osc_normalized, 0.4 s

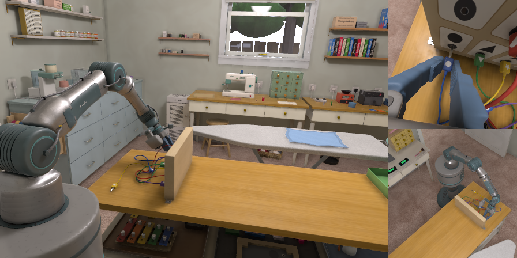R 567 -480 835, -24 -52 -82, -90 44 -1, 19. Base. Camera -684 -257 1382, 92 -24 -30, -24 -97 4

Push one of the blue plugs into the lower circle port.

[-0.056, -0.115, 0.003, 0.000, 0.000, 0.000, 1.00, 0.000, 0.000, 0.000]
